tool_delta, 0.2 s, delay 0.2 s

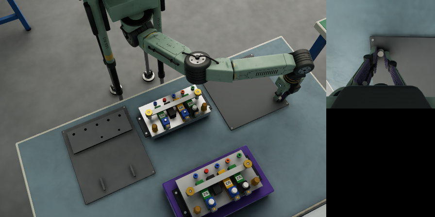R 467 1128 613, 1 100 0, -91 0 -42, 17. Base. Camera 1149, -2 90 44, 100 2 0

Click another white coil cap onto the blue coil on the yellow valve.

R498506472500500500483 B500500500
